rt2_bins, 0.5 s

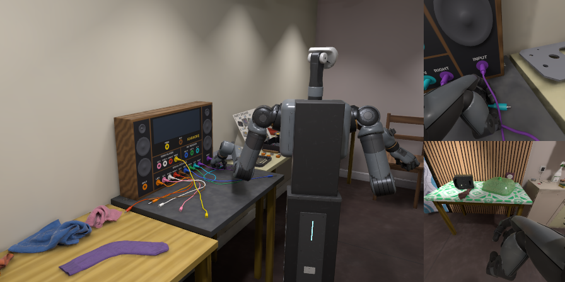R 308 -498 136, 49 -24 -84, -61 -78 -13, 10, tips 17 28 107, 26 65 109, 6 44 75, -13 40 67. L 528 503 -1, 41 -21 -89, -26 -96 11, 2, tips 17 -32 107, 25 -57 109, 6 -43 75, -13 -40 67. Base. Camera -1494 158 702, 95 19 -25, 19 -98 -1

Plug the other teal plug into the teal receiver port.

0 128 128 128 128 128 128 228 128 128 128 128 128 128 128 128 128 128 128 128 128 128 128 128 128 128 255 129 122 126 127 134 125 128 128 124 128 128 124 128 128 128
